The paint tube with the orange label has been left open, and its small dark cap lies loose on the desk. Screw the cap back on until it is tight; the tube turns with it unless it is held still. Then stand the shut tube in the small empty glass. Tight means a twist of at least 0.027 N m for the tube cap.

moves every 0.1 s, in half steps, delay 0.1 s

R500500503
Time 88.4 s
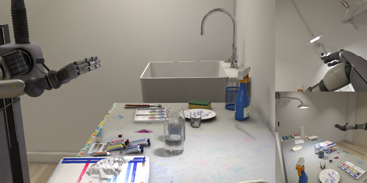C514 R456546563573492568561462431081t513490603i518589604m503590605r489590602e337563555

R502494501
R502480501e500482500
R502462501e500462500
R500444503e500446500
R500436503e500440500
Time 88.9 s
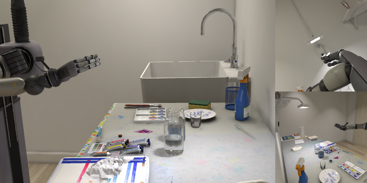C514 R456544563573491568561462430081t513490603i518589604m503590605r489590602e337561555

R500434503e500440500
R500438503e500440500
R500450503e500444500
R502470501e500460500
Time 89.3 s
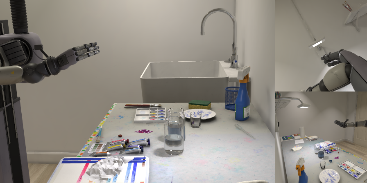C514 R456533563573491568561462431081t513490603i518589604m503590605r489590602e337551555

R502486501
hold
hold
hold
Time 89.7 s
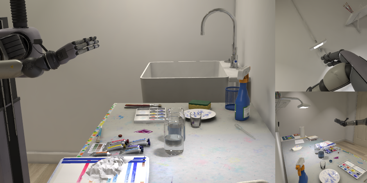C514 R456529563573491568561462431081t513490603i518589604m503590605r489590602e337546555

hold
Ri499500500m500489500r500496501
Ri497500500m500467492r500476499
Ri496500500m501452473r501449481
Ri496500500m502460461r502450459
Rm502479466r503471459
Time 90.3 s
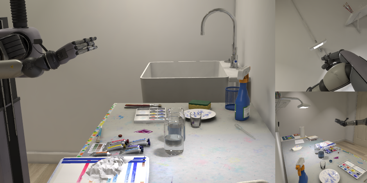C514 R456529563573491568561462430071t513490603i515589604m503557597r488564601e337546555

Rm501494481r502492471
hold
Rr500500495
Rr500500498
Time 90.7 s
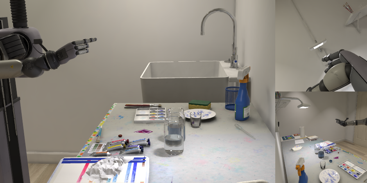C514 R456529563573491568561462430060t513490603i513588604m505537564r492534559e337546555

R503502503499500502500
R507508501497502503500
R514514498495504503500
R519524495492506507500e512502494
R525532494490508510500e516500493
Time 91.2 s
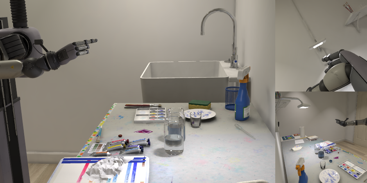C514 R457531562573493568561462430060t513489603i513588604m505536563r492534556e338546554

R531544494486510514500e519494489
R535554492482510516500
R539564493478510521500
R542574495476508524500e531500487
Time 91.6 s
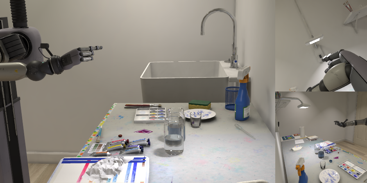C514 R461538561577503564560461430060t513489603i513588604m505536563r492534556e341546553

R542584498470508527500e537498486
R541596500465504531500
R539604503461500536500
R535612508457496537500
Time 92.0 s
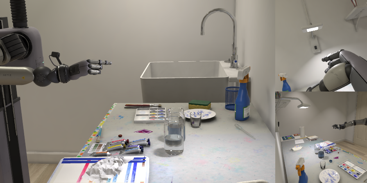C514 R467549560578520559562459433060t513489603i513588604m505536563r492534556e346546551

R528616513453490539500
R520620513450484540500e548488488
R512620514446478542500
R503620515446472542500
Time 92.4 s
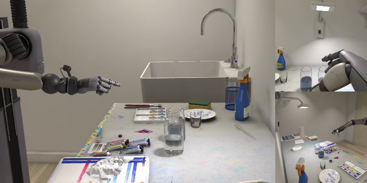C514 R473572561566553552574458448060t513489603i513588604m505536563r492534556e354544548

R493614515446464539500
R484610513446456536500e551480494
R477600510447448532500e552472496
R471590505446444529500e551470494
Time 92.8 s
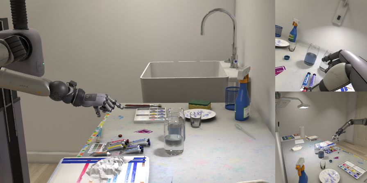C514 R472592562543580541590465474060t513489603i513588604m505536563r492534556e362542546

R468578498450442524500e545474498
R466564491454442519500
R466552485456440513500
R466540478460440509500
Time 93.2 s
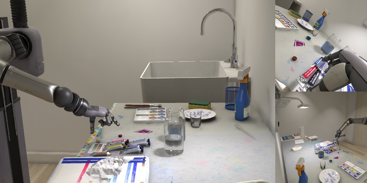C514 R466607562519595525596477513060t513489603i513588604m505536563r492534556e370537546

R470528473462442503500
R475516467464444500500
R480506464468446495500
R484496462471450492500
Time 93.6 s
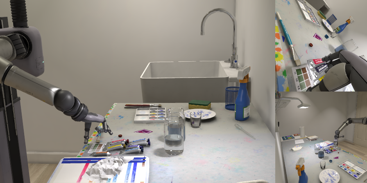C514 R461613557510599508587487548060t513489603i513588604m505536563r492534556e373536546

R488490460472454487500
R493484458473458486500
R497478456474460484500
R500474459475464483500
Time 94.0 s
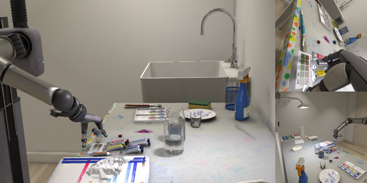C514 R459612549516599495569492572060t513489603i513588604m505536563r492534556e373536546

R503472461478468482500
R505470465481474482500
R505470468483476483500
R504474473484480485500
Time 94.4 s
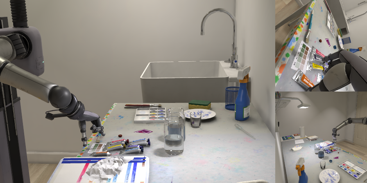C514 R459608542528595487553496584060t513489603i513588604m505536563r492534556e372536546

R505478478487484487500
R505482484490490490500
R503486490492492494500
hold
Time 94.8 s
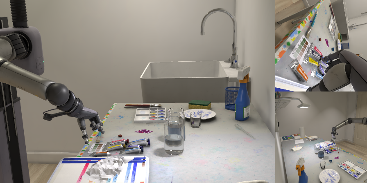C514 R460604538537591483545499589060t513489603i513588604m505536563r492534556e372536546

hold
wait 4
R500496503
hold
hold
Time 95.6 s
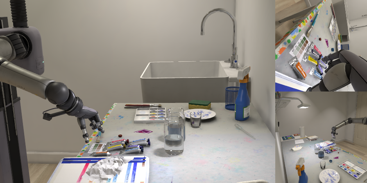C514 R461603537538591482543500590060t513489603i513588604m505536563r492534556e371536546

R500498503
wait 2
R499504504t500505501i500495501
R501510506t500512501i500488501
R501516506500498500500t500513501i500488501
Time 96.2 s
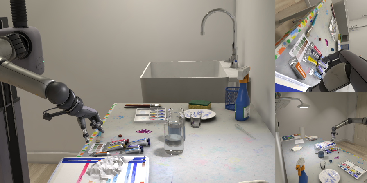C514 R461603537538591482543500590056t513492604i513584605m505536563r492534556e372536546

R502518507t500513500i500492499
R501518506500496500500t500512500i500492499
R501516506t500513500i500490500
R502516504t500512500i500488500
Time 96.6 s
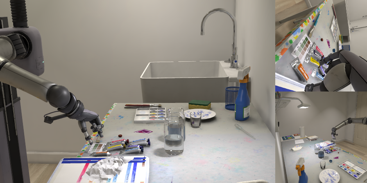C514 R461606538538591482541500591033t513508605i513571605m505536563r492534556e373536546

R501518506500498500500t500509499i500491499m500500499r500500499
R501518506t500499500i500498500
R501518506500498500500t500499500i500499500
R501516506500496500500t501514497i502484496m500500499r500500499
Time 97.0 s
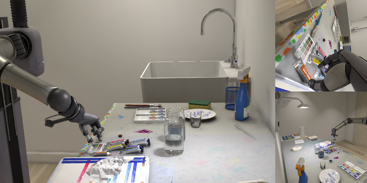C514 R461609539539591483541500591019t513517604i513561605m505536562r492534555e375536546

R502516507t500502500i500499500m500500501r500500501
R502516507t501511498i501490498m500500499r500500499
R501518506500498500500t499494501i498508502m500500501r500500501
R501516506500498500500i499505501
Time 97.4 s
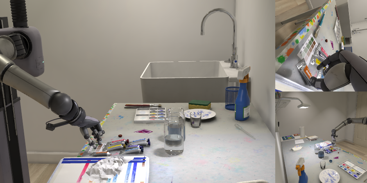C514 R462612539539591484539500592011t513522604i514555604m505536562r492534555e377536546

R501518506i499507501
R502518504500498500500
R500520503
R502518501
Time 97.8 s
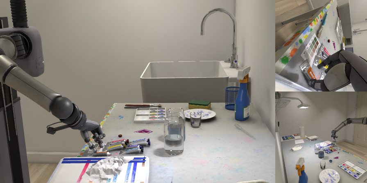C514 R462616540539591484538500592018t512518604i513561605m505536562r492534556e379536546

R506514502
R514508501
R523504500
R523502500
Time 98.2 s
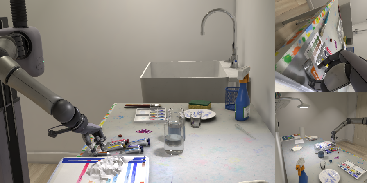C514 R463618540539591484538500593018t512518604i513561605m505536562r492534556e382537547

R520502498
R514504498
R506506499
hold
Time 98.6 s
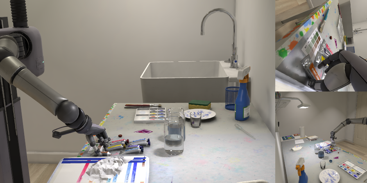C514 R466619539539591485538500593019t512518604i513561605m505536562r492534556e386538548

hold
hold
R499500502
R499502502
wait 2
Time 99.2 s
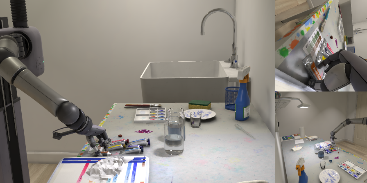C514 R466620539539591484538500593019t512517604i513561605m505536562r492534556e387538548

hold
Rt500505500i500495500
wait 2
Rt500504500i500494500
Rt501504500
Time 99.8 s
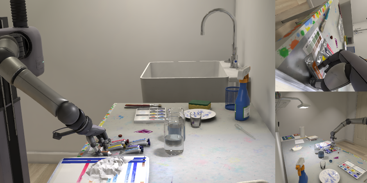C514 R466620539539591484538500593014t512521604i512558605m505536562r492534556e387538548

Ri501494500
Rt501500500i501497499
Rt500504499i501493498m500500499r500500499
R500502500t500506498i501491497m500500497r500500497
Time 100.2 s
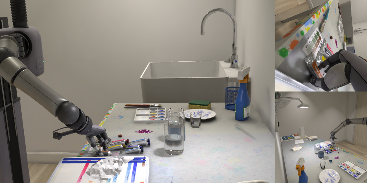C514 R466620539539591485538499593010t512523605i512556606m505536562r492534556e387538548

Rt501507498i501492498
Rm500500497
Rm500500497r500500498
Rr500500498
hold
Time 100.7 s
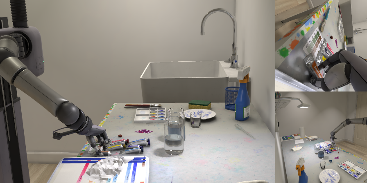C514 R466620539539591485538500593009t512523604i513554605m505537558r492534552e387538548

Rm500500497r500500498
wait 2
Rm500501499r500501498
Re504496501
Re509490502
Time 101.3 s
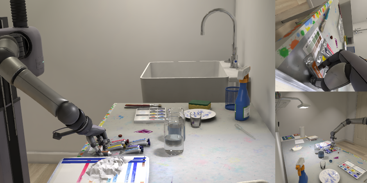C514 R466620539539591485538500593010t512523604i513554605m506537555r492534549e387538548

R500494500
R500488500
R500476503t501506499i501494499r500501500
R500466503t500504499i500496499
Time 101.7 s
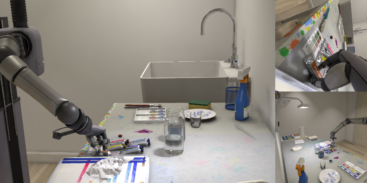C514 R466619539539591484538500593010t513523604i513554605m506537554r492535548e388537548

R502456507498506499500m500500501r500500501
R506452512496514499500m500499502r500499502
R512456520491526498500
R519466531490536497500
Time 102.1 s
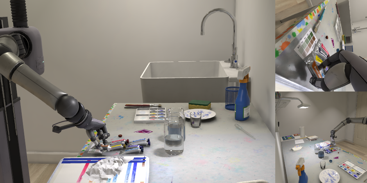C514 R467615539539591483539500592010t513523604i513554605m506537555r492535549e384534547

R526476541488546496500e493458502
R532482549487554494500e530426514
R536486552485560493500
R534488550483564492500
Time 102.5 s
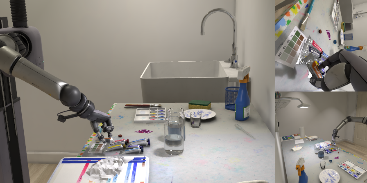C514 R470610544535589470557505582010t512523604i513554605m506536556r492535550e382528547

R535490549483570492500t501505499i501495499e670366621
R537494550481576492500t501506499e686396664
R540498553478582492500t501507499i501494499m500501500e683440698
R545502556473584492500i501493498m500501499r500501499e669478725
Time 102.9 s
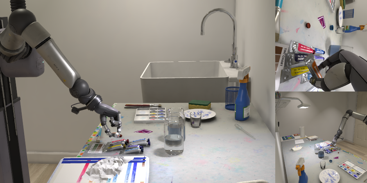C514 R476608553521584450586508550010t513523604i513554605m506536556r492535550e407506564

R545504556473582492500t500507498e636514730
R542508557476576491500i501492498m500500498r500501498e601540719
R537512553482564493500t500508498
R532514549488552493500e542558636
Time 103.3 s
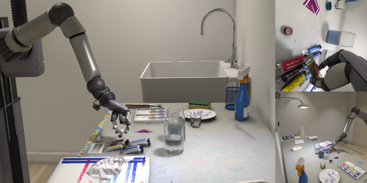C514 R482608560497575434600508504010t513523604i513554605m506537555r492536549e431505600

R524522540491536495500e524552576
R513528526495522496500t501506499i501494499e516542525
R503530512498512499500t500505499i500496499m500500501r500500501e510532500
R501526506m500500502r500499502e508524493
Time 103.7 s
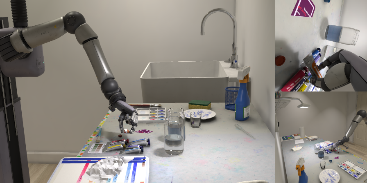C514 R487611567483571432598505480009t512523604i513554606m506537554r492536548e437514617

R500518503
Rm500500502
hold
R499500502
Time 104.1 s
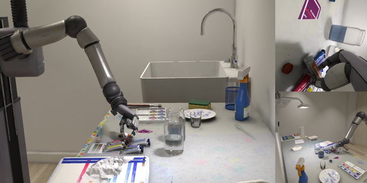C514 R487615567481571432597504477010t512523604i513554606m506537556r492535550e438517616

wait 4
R497498500
hold
hold
hold
R499500502
R497502503500498500500
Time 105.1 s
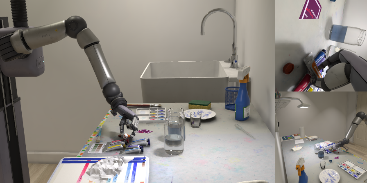C514 R487616567481571432597504477010t512523604i513554606m506537557r492535550e438517616

R499504504502498501500
R499504504
R500502503502498501500
R499500502
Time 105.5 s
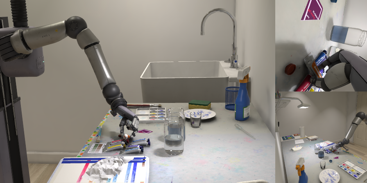C514 R487616567481571433597505478010t512523604i513554606m506537557r492535550e438517615

hold
hold
hold
Rt500502500i500498500
Rt500501500i500500501
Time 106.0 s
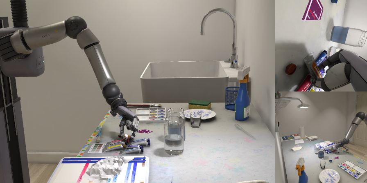C514 R487617567482572433598505479010t512523604i513554606m506537557r492535550e438517615

Rt500499500i500501500
Rt500497500i500503500
Rt500496500i500504499
Rt500494500i500507500m500500501r500500501
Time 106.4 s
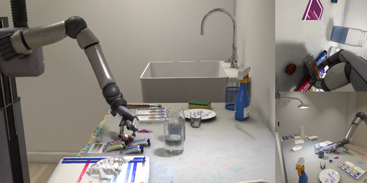C514 R487617567482572433598505479012t512522605i512556606m506537557r492535550e438517615

Rt500496500m500500502r500499503
Rt501497500i500503500m500500504r500499504
Rm500500504r500499504
hold
